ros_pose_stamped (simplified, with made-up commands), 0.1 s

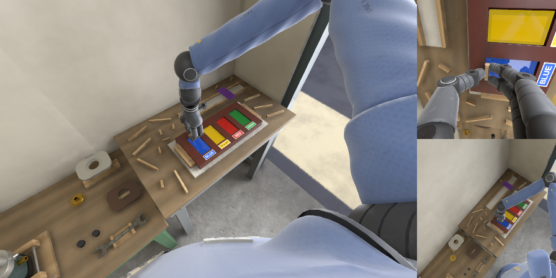R 667 -62 78, 11 4 -99, -89 -44 -11, 5, tips 0 -14 176, 15 14 178, -15 14 178. Base. Head -13 53. Camera 130 -21 743, 58 -13 -80, -23 -97 0
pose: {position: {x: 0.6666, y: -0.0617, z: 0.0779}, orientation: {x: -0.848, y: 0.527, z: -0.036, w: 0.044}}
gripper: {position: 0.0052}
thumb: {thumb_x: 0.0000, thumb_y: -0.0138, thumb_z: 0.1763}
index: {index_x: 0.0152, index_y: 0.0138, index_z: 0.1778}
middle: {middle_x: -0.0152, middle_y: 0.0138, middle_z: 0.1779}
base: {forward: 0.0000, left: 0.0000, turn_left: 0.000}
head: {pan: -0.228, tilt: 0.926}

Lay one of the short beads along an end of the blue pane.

pose: {position: {x: 0.6660, y: -0.0626, z: 0.0724}, orientation: {x: -0.846, y: 0.531, z: -0.037, w: 0.041}}
gripper: {position: 0.0000}
thumb: {thumb_x: 0.0000, thumb_y: -0.0053, thumb_z: 0.1726}
index: {index_x: 0.0152, index_y: 0.0071, index_z: 0.1755}
middle: {middle_x: -0.0152, middle_y: 0.0070, middle_z: 0.1756}
base: {forward: 0.0000, left: 0.0001, turn_left: 0.000}
head: {pan: -0.228, tilt: 0.924}
